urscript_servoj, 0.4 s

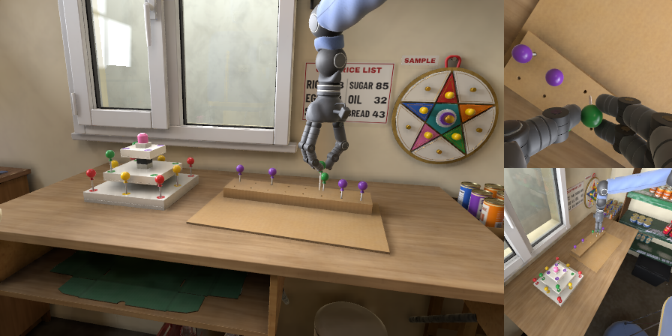R joints 113 57 -125 93 -74 11 5, 766 -535 983, -1 0 -100, -48 88 1, 13, tips 0 -18 176, 15 18 177, -15 18 178. Torso joints 741. Base. Camera -104 -498 1196, 95 17 -26, 19 -98 2
servoj([1.9719, 0.9986, -2.1862, 1.6268, -1.2964, 0.1971, 0.0875])
rq_move(233)
set_thumb([0.000, -0.018, 0.176])
set_index([0.015, 0.018, 0.177])
set_middle([-0.015, 0.018, 0.178])
set_torso([0.741])
set_base([0.000, 0.000, 0.0000])

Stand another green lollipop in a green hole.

servoj([1.9913, 0.9324, -2.1537, 1.7438, -1.3053, 0.2097, 0.2391])
rq_move(255)
set_thumb([0.000, -0.010, 0.172])
set_index([0.015, 0.011, 0.175])
set_middle([-0.015, 0.011, 0.175])
set_base([0.000, 0.000, -0.0003])
